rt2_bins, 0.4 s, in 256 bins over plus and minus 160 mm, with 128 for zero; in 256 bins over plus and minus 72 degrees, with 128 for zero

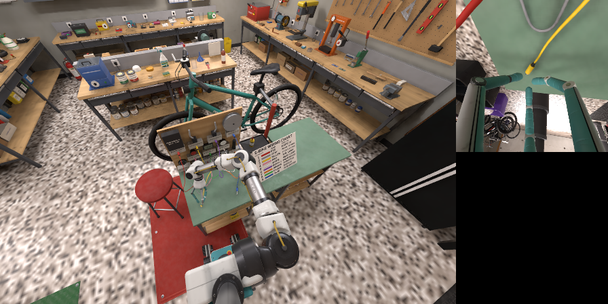R 421 51 53, -47 11 -87, -39 -92 10, 22, tips 0 -29 200, 6 3 199, -17 2 202. Base. Camera 13 -26 1166, 57 -17 -80, -30 -95 -1

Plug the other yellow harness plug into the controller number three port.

0 129 127 109 128 128 134 224 128 128 128 128 128 128 128 128 128 128 128 128
